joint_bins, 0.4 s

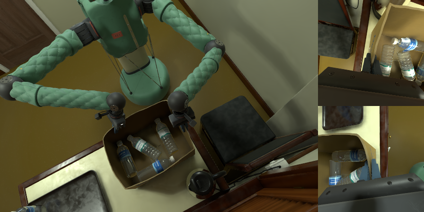R joints 126 45 -118 112 -93 97 -40, 757 -293 1066, 22 -44 -87, -97 -20 -14, 7. L joints 82 21 -57 85 63 -103 52, 927 24 1067, 33 -8 -94, -5 -100 7, 4. Torso joints 549. Camera 1184 -67 2092, -39 3 -92, 44 88 -16

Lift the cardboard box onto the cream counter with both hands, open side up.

125 126 126 125 132 130 123 0 127 127 125 127 124 128 127 0 128
